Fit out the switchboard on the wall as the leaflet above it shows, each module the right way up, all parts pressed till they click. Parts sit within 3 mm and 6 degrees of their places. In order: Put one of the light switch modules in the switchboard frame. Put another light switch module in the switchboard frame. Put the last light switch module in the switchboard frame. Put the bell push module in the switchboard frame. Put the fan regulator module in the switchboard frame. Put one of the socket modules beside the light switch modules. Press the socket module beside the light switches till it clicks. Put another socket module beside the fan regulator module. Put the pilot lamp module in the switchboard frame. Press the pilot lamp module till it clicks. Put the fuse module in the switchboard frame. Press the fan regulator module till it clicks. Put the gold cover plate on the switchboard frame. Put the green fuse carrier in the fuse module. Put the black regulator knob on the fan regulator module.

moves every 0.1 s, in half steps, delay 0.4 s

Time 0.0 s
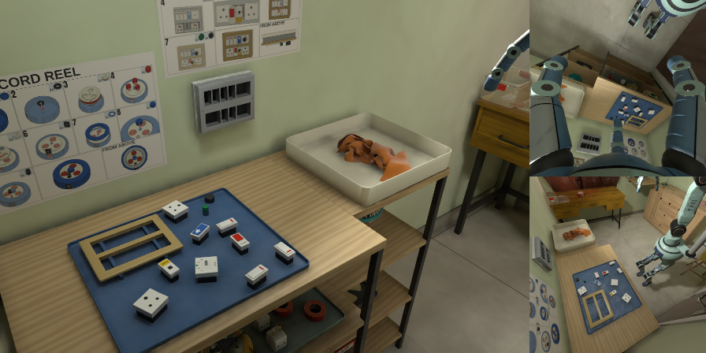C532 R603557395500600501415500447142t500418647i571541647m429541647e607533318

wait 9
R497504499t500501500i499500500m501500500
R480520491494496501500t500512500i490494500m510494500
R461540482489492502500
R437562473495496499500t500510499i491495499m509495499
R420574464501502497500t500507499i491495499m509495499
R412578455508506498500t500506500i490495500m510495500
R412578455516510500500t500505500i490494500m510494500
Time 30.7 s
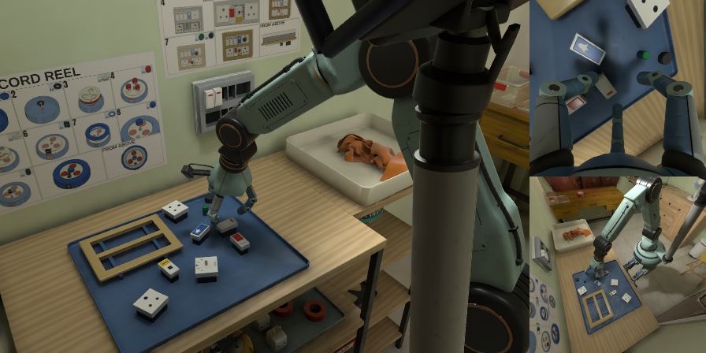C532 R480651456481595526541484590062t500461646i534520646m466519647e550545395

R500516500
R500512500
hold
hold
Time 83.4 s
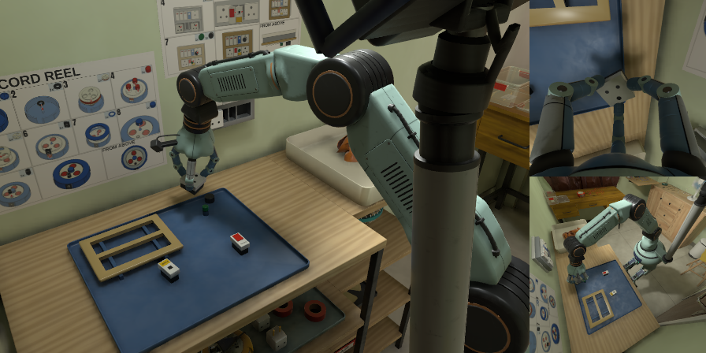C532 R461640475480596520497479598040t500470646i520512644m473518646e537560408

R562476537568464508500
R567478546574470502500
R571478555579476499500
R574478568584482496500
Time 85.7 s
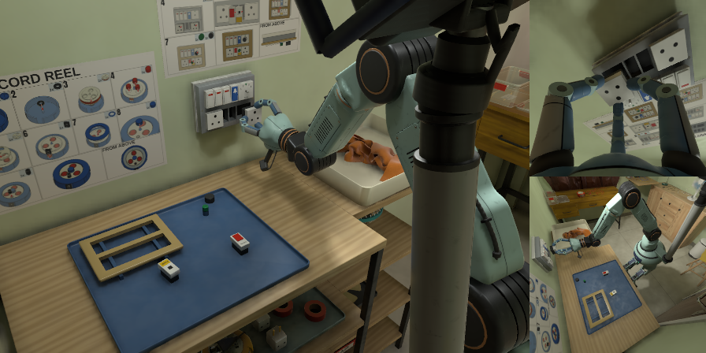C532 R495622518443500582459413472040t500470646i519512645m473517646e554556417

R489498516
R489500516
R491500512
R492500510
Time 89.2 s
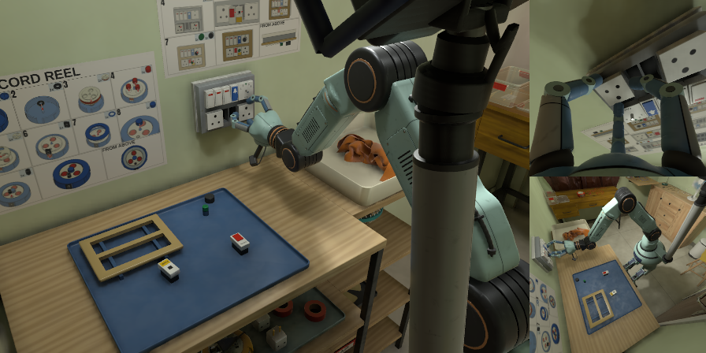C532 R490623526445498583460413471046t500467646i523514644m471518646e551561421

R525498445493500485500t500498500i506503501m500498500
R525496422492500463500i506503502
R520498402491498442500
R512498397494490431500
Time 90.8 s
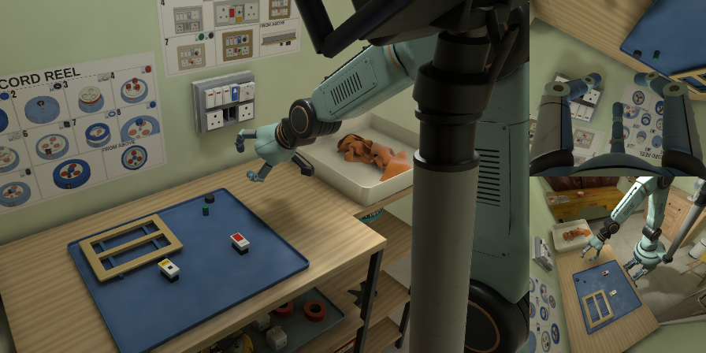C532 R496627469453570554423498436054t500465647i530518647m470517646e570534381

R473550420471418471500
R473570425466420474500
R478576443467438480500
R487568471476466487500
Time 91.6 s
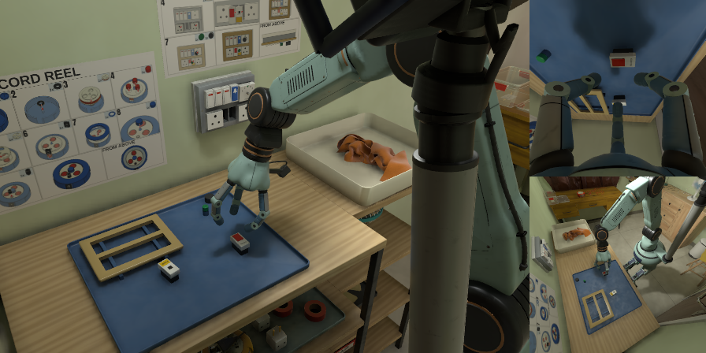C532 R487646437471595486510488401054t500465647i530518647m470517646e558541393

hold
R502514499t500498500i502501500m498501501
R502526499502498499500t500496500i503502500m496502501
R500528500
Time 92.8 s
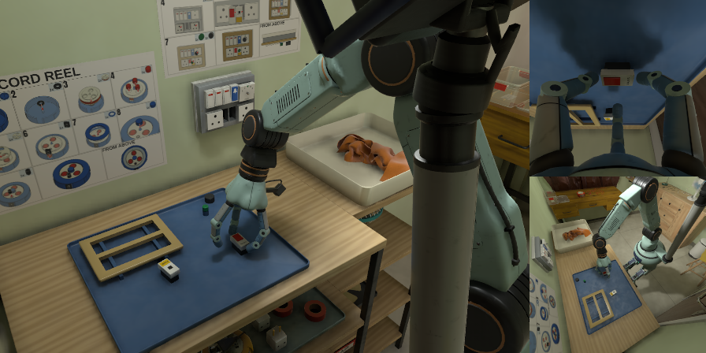C532 R487657436474595481515484402061t500461647i533519647m466519647e552546399

Rt500513500i489494500m511494500
R499500498
Rt500513499i489493499m512493499
Rt500500499i500499499m511494499
Rt500507497i492491496m506497497
Rt500513495i485487493m509495495
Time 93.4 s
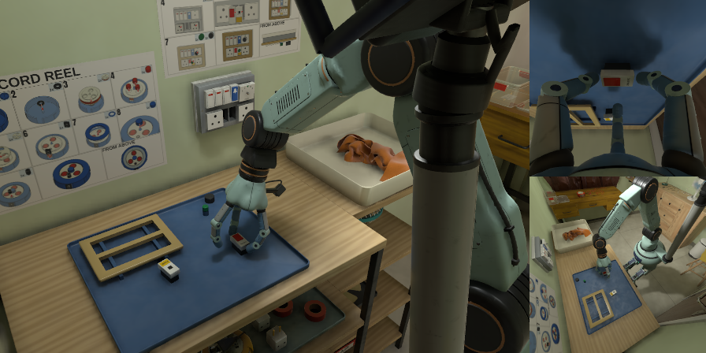C532 R487657436474595481515484402057t500464647i532518647m468518647e552546399

Rt500518494i480485491m512493493
hold
Ri484482492m505497497
Ri487479492
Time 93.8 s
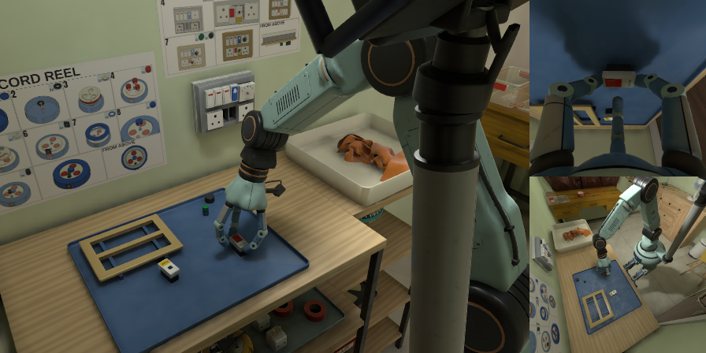C532 R487657436474595481515484402041t500468647i527519647m482511646e552546399

Ri489478492m499500500
hold
hold
R502470508509500504500
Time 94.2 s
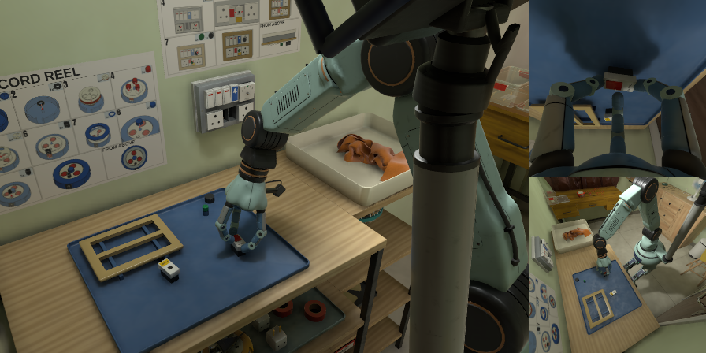C532 R487657436474595481515484402029t500471647i521522646m493504640e552546399

R504440519522502510500i489477492
R510422540545506517500
R515420563566508521500
R516426581574510523500
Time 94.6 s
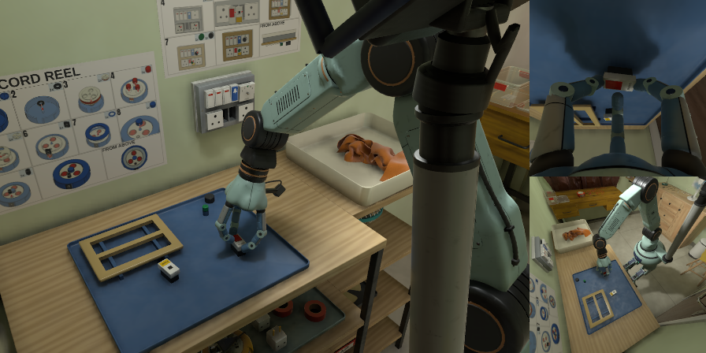C532 R487657436474595481515484402030t500471647i522521646m492504639e552546399

R517442590576508525500
R513456591569506529500i489477492
R510464590563502530500
R507472589555498532500
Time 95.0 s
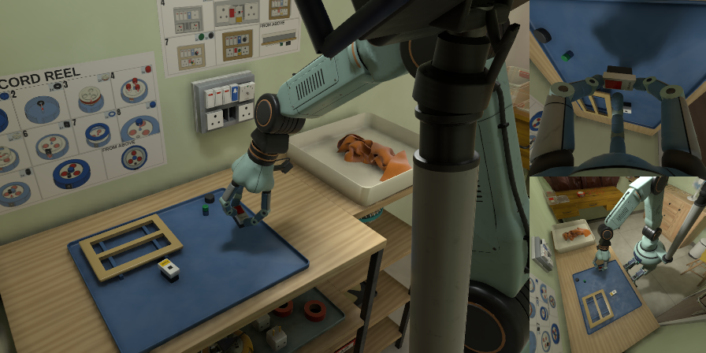C532 R489642445463592512511517402030t500470647i523520646m492504639e563537387

R504476591548492534500
R499480594543488537500
R495484601539486542500
R487488610537482543500
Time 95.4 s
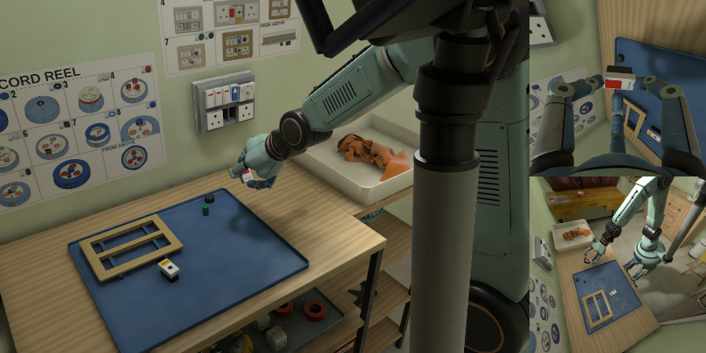C532 R491630466448565555498564423030t500470647i524519647m492504639e569535383

R479492613534480540500
R477498589525484529500
R477502558515492517500
R484502531507496508500
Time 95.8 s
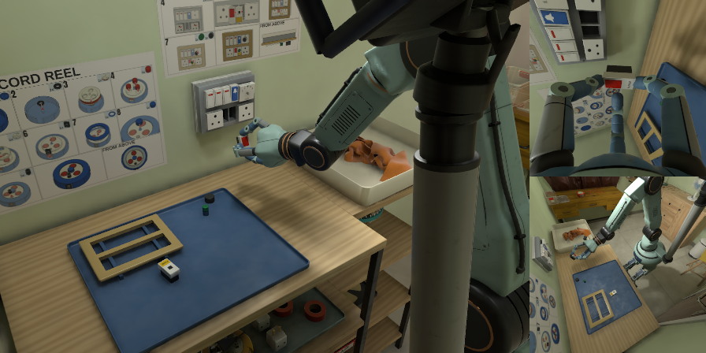C532 R490624486430529565483583446031t500470647i525519647m492504639e562541397

R491502517t499517494i488477492
R496502509
R497502507
R498500504
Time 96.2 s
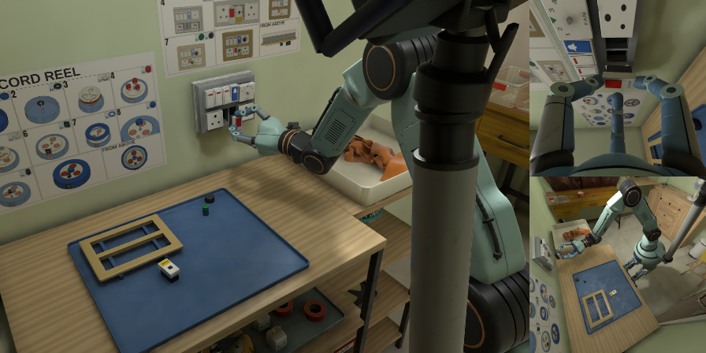C532 R484622505420501559471586459031t500470647i525519647m492504639e556555417

hold
hold
hold
hold
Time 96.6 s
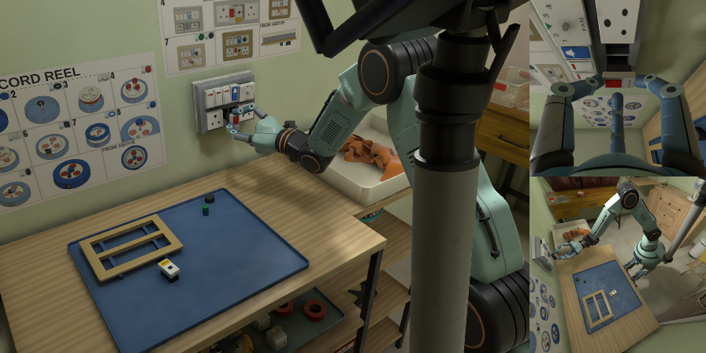C532 R483622508419500559470586459031t500470647i527518647m492504639e555557419

Rt499517494i485479491
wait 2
R497500502501498502500
R496498505502496503500
R494498509
R491500512
R489502513
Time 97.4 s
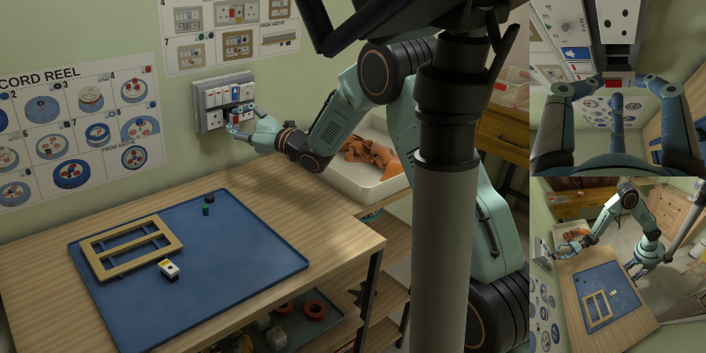C532 R482622508419500559470586459031t500470647i527518647m492504639e555557419

R490500515
R493500511
R494498509
R494500509
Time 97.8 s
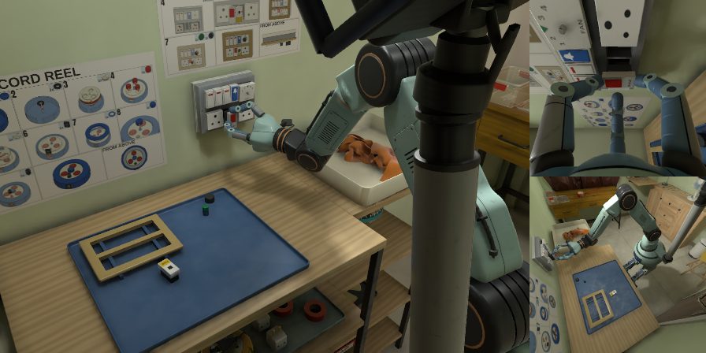C532 R481622510418498557470586459031t500470647i527518647m492504639e555559421

R494500509
R495500508
hold
hold
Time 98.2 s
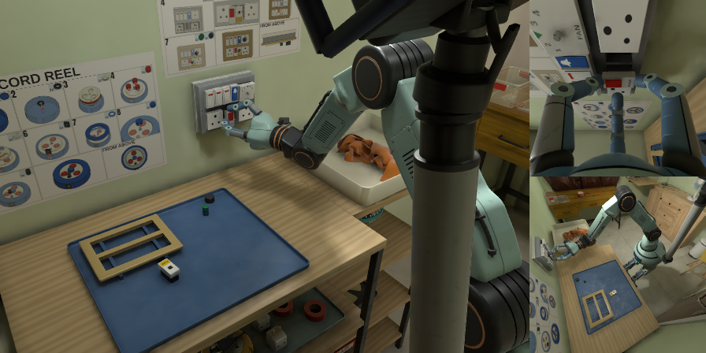C532 R479622513418498557470586459031t500470647i528518647m492504639e554560422

R494500506
R492500510
R491500512
R491500512
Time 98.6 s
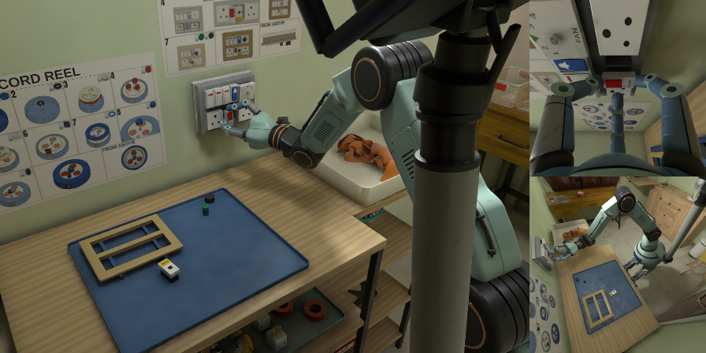C532 R478622513418498557470586459031t500470647i527518647m492504639e554561423

R491498512
R489500513
R488500514
hold
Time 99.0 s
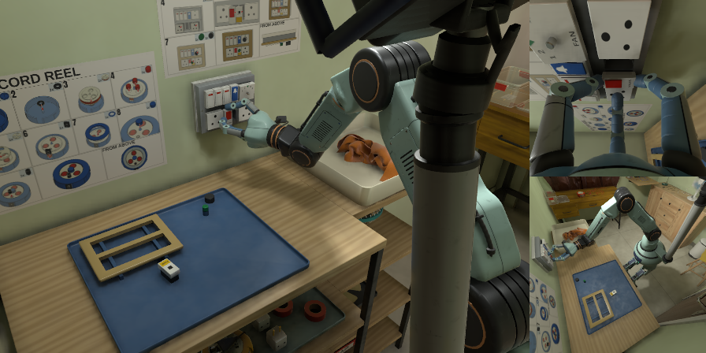C532 R477622515418498558470586459031t500470647i527518647m492504639e553562423

Ri481485491
R490502511
hold
Rt500513495i483481492
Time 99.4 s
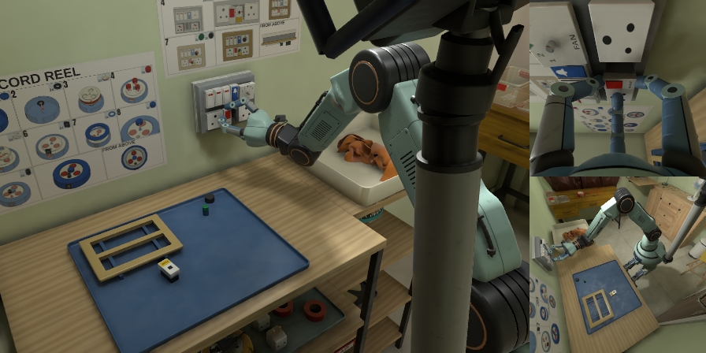C532 R477622516418498558470586460031t500472646i526519647m492504639e553563424

R489504509
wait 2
R488504512
R487504513
R486504515i482482492
hold
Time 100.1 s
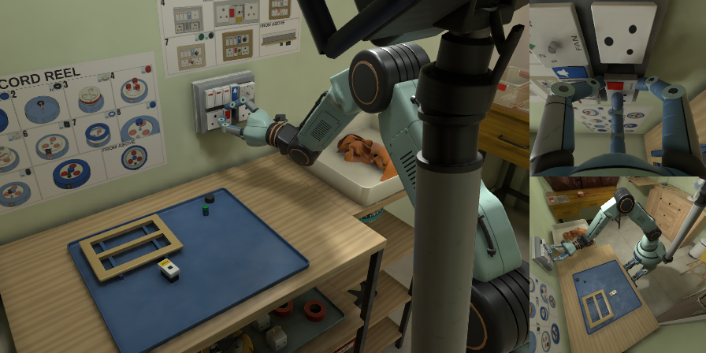C532 R477621516419498558470587460030t500473646i525522646m492504639e553563424

R485504514
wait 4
R492508502t500506498i491491497
R500510493t500499500i499500500
R504510491t500499500i502502500m498501500
R504508491t500498500i503503500m496502501
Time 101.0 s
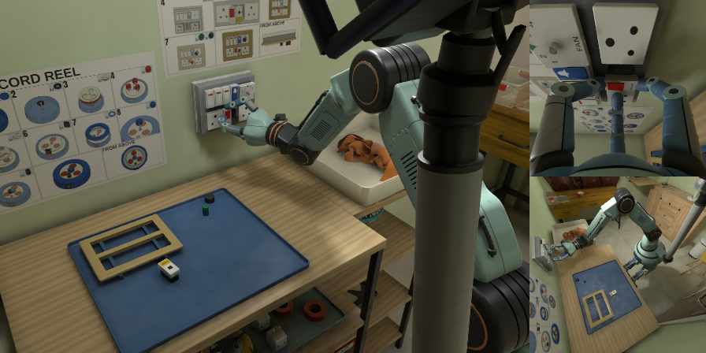C532 R477621516419498558470587461030t500474645i524523646m492504639e553563424

R503506493t500497499i506501500m487507503
R506504494t500496499i504497500m484509505
R506502491t500497500i502495501m485509505
R509500488t500498501i500495501m490507504
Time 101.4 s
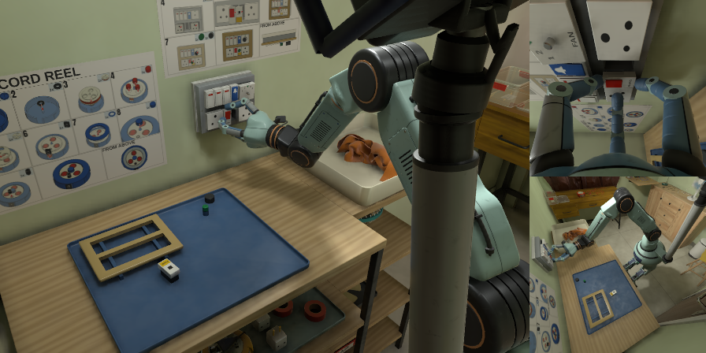C532 R477622515418498558470587460034t500469646i525523646m491505639e553562424

R509500488t500500501i500497500m494504502
R509500488t500501500i500498500
Rm498501501
R502500496t500501500
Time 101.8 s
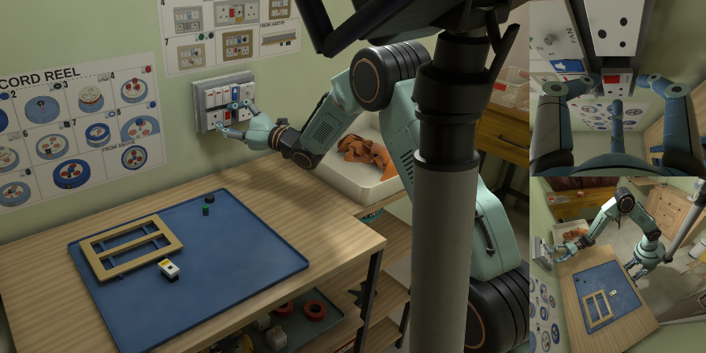C532 R478623513418498557470586460051t500464646i530520646m475514645e553562423

hold
hold
hold
R502500499
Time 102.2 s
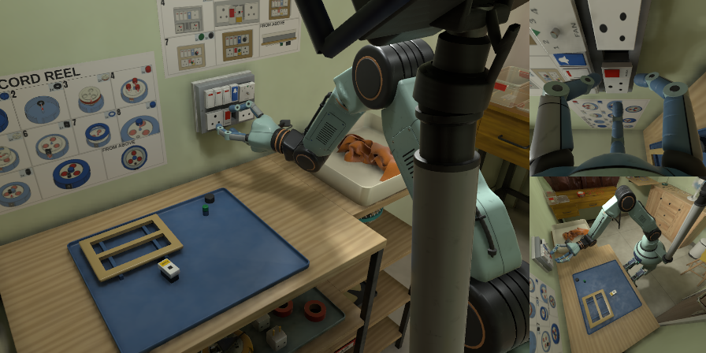C532 R480623511418498557470586460053t500465646i530518647m470517647e554560422

R502502499
R501510497493508497500
R497520495489516493500
R494524494487518489500
R495524496488518491500
R494514501492510495500
R492504510496504498500
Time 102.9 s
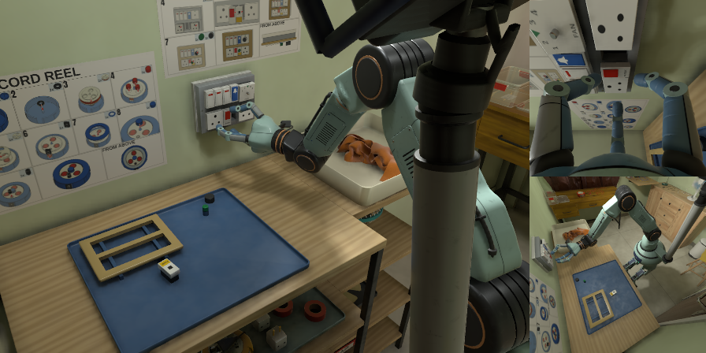C532 R480624511420500559470586458053t500465647i530518647m470517647e554560421

R492498514
R494494513
R493494511
R491498512
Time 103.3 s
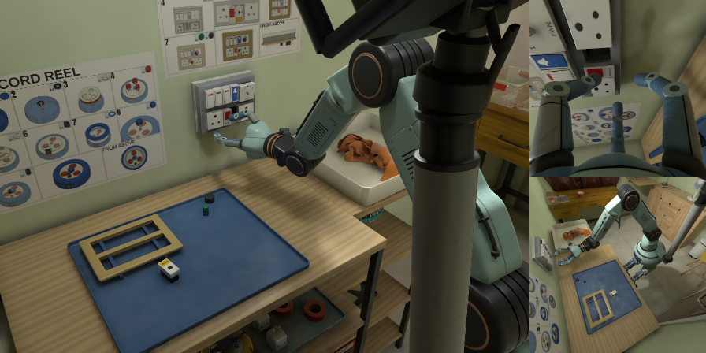C532 R479629511427510568469584455053t500465647i530518647m470517647e552558418

Rt500496502
R492502510t500494502
Rt500492503
Rt500491503
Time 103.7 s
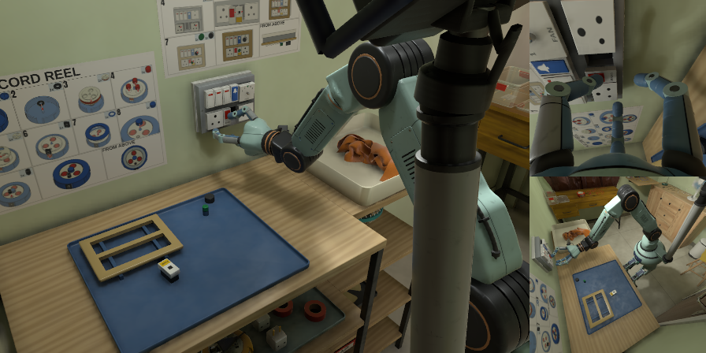C532 R479628513428510568469584455051t500468645i530518647m470517647e551558418

Rt500490503
Rt500489504
hold
Rt500488504
R492502510t500483503i504502500m496502500
R495506503t500481503
R499508494t500480503
R504504491t500481502
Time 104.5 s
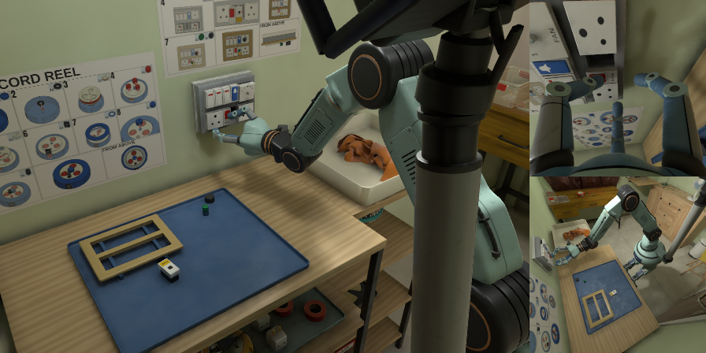C532 R479627513428509569469584456051t500469646i530518647m470517647e551559419

R506500491
R511500484t500499500
R517500474497500499500t500510499
R523498453490502499500t500512499
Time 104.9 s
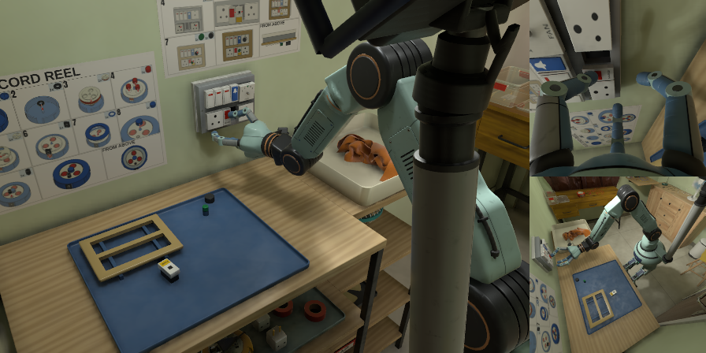C532 R479629511428510568469584455065t500455648i533520647m467519647e551558418

R525496429477504500500t500509499
R512490397451510508500t500504499
R499490370428518516500
R483490368418524519500
